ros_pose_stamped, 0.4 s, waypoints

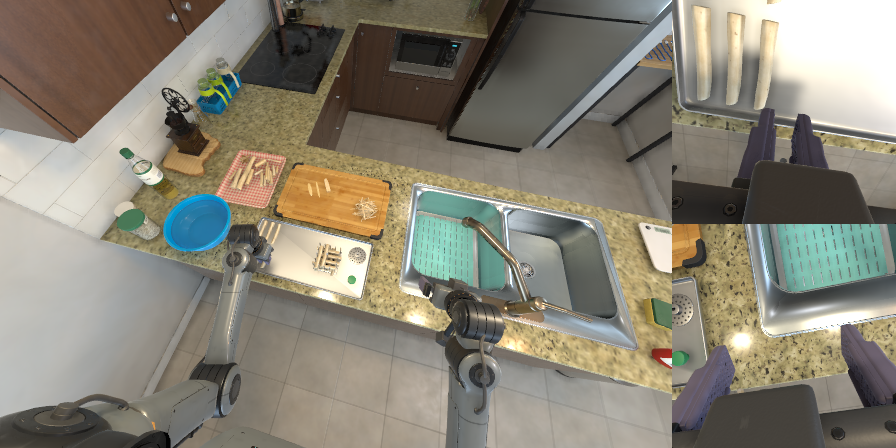R 429 -231 1161, 50 0 -87, 0 -100 0, 94. L 416 341 994, 0 -1 -100, 0 -100 1, 18. Base. Head 15 63. Camera 221 16 1814, 44 12 -89, 26 -97 0
right_pose: {position: {x: 0.4288, y: -0.2305, z: 1.1615}, orientation: {x: -0.966, y: -0.001, z: -0.259, w: 0.000}}
right_gripper: {position: 0.0940}
left_pose: {position: {x: 0.4164, y: 0.3414, z: 0.9942}, orientation: {x: 1.000, y: 0.002, z: 0.000, w: 0.005}}
left_gripper: {position: 0.0179}
base: {forward: 0.0000, left: 0.0000, turn_left: 0.000}
head: {pan: 0.261, tilt: 1.099}

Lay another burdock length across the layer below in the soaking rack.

right_pose: {position: {x: 0.4289, y: -0.2306, z: 1.1613}, orientation: {x: -0.966, y: -0.001, z: -0.259, w: 0.000}}
left_pose: {position: {x: 0.4161, y: 0.3620, z: 0.9692}, orientation: {x: 1.000, y: 0.000, z: -0.002, w: 0.002}}
left_gripper: {position: 0.0219}
base: {forward: 0.0000, left: 0.0005, turn_left: 0.000}
